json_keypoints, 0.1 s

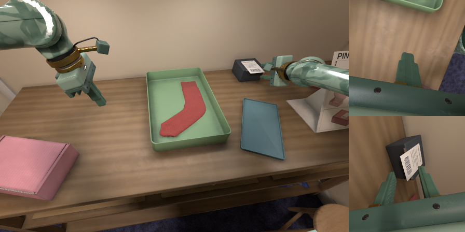R 691 -524 929, 86 -4 -52, 51 -3 86, 40. L 535 129 1006, 0 -21 -98, -100 3 -1, 0. Base. Head -11 48. Camera 164 -15 1320, 65 -13 -75, -19 -98 0
{"right": {"points": [588.0, -518.2, 991.1, 675.1, -522.7, 903.4, 706.2, -524.4, 955.1]}, "left": {"points": [535.1, 155.2, 1122.7, 525.1, 129.7, 1005.5, 545.1, 129.2, 1005.6]}, "base": [0.0, 0.0, 0.000], "head": [-0.193, 0.845]}

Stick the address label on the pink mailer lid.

{"right": {"points": [595.2, -522.5, 983.9, 683.3, -528.1, 897.2, 713.8, -529.6, 949.2]}, "left": {"points": [535.3, 155.6, 1122.6, 525.2, 130.0, 1005.4, 545.2, 129.5, 1005.5]}, "base": [0.1, -0.1, 0.000]}
